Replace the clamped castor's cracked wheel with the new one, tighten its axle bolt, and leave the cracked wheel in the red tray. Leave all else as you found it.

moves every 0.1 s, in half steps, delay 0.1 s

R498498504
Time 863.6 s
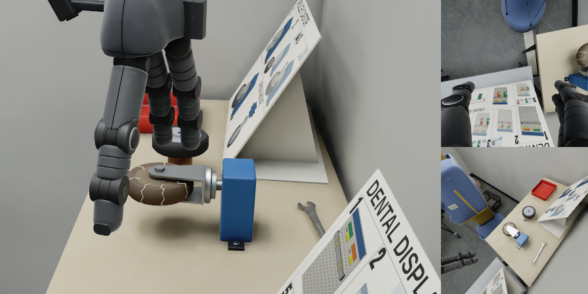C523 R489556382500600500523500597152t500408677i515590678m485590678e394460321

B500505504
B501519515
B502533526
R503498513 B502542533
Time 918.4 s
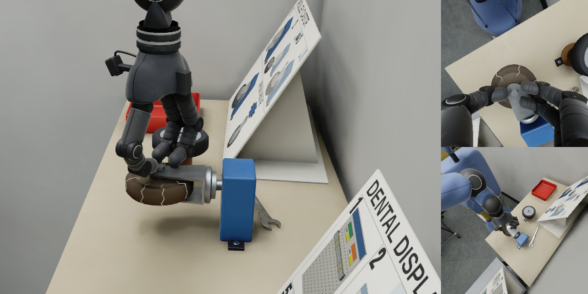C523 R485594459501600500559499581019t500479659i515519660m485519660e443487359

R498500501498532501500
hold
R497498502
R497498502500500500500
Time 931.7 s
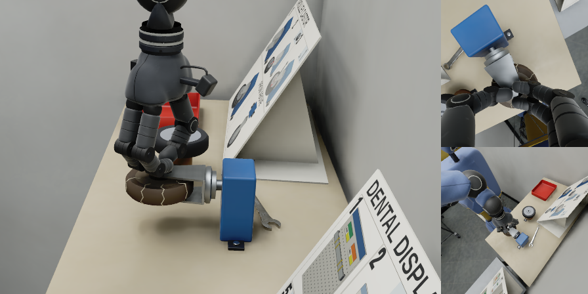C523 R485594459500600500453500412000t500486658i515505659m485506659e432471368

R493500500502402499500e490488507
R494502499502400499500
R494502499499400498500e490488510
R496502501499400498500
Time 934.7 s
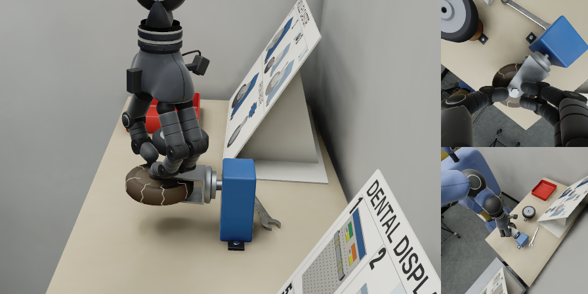C523 R485593459500600500557501418019t500479658i515519660m485520660e434473366

R498498501500594500500e511516489
R498498501500596500500
R498498504498594501500e511516491
R497498502498596501500
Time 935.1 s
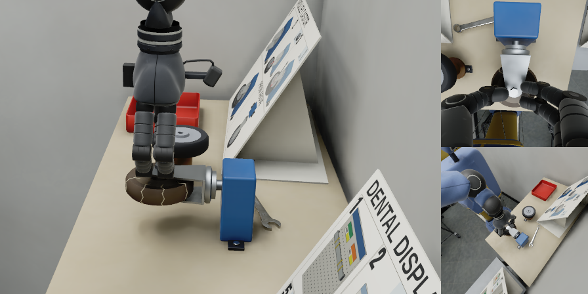C523 R485593459500600501489501401019t500479658i515519660m485520660e436476364

R497498502500594500500e510516490
R498498501500594500500
R498498501500594500500e511516491
R500498503501592502500
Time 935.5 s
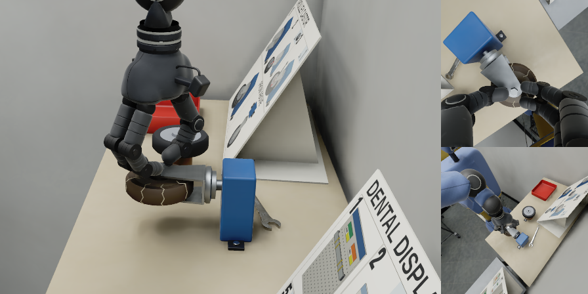C523 R485593459500600501426501432019t500479658i515519660m485520660e438479362

R498496504501592502500e499502498
R497498502498594501500
R497498502498594501500e506506498
R498498501500596500500
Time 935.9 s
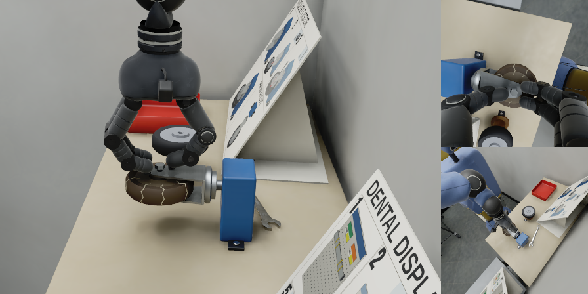C523 R485593459500600501400500495019t500479658i515519660m485520660e438480362

R498498501500596500500e508516491
R498498501500596500500
R498496501500594500500e510514493
R498498501501596502500
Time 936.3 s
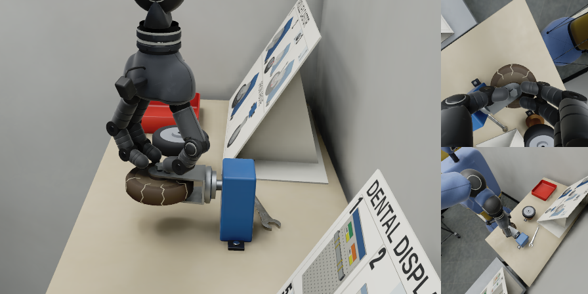C523 R485593459501600501422500562019t500479658i515519660m485520660e440483361

R497502502500594503500e511516494
R497504502498576501500
R498500504500540500500
hold
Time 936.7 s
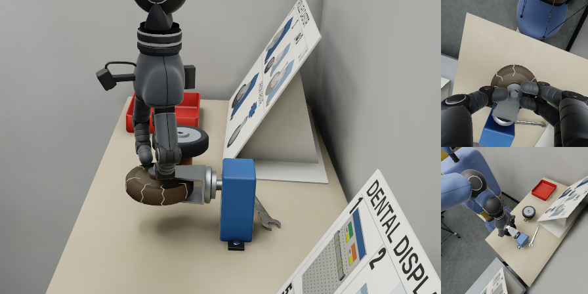C523 R485594459500600500477500597019t500479658i515519660m485520660e442485360

R498498501500500500500
hold
Rt500507500i500495500m500494500
hold
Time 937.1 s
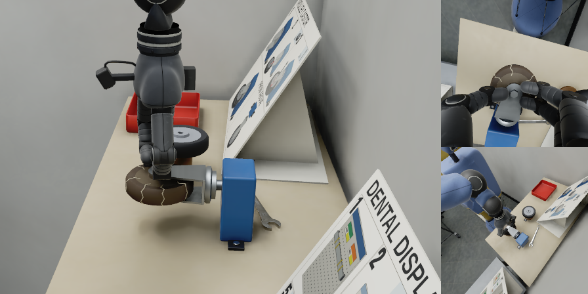C523 R485594459500600501482499598019t500479658i515519660m485520660e442486360

Ri500495500
Rt500499500i500495500m500494500
Ri500495500m500494500
Ri500495500m500494500
